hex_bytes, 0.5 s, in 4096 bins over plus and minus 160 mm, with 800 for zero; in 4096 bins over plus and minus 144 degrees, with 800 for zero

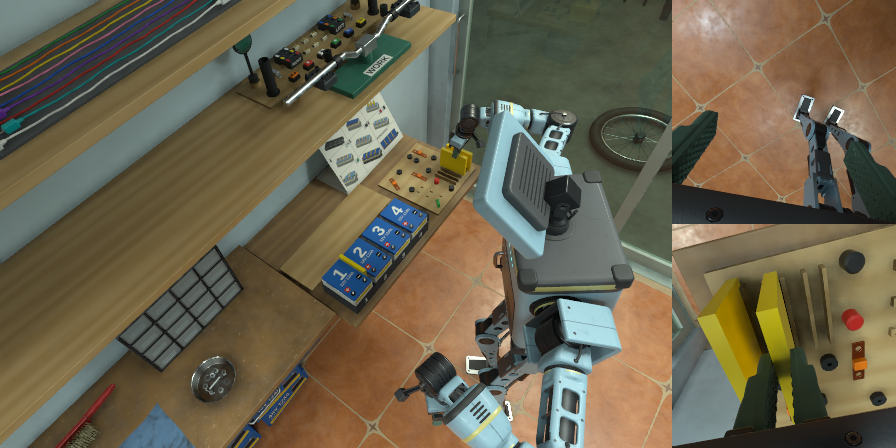R 304 1346 1329, -14 98 10, -63 -1 -78, 12. L 80 1244 341, 0 100 0, -5 0 100, 104. Base. Camera 1474, -11 79 60, 99 14 0

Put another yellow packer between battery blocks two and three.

7C47FE69F800800800FF08008008008008008000E2800800800
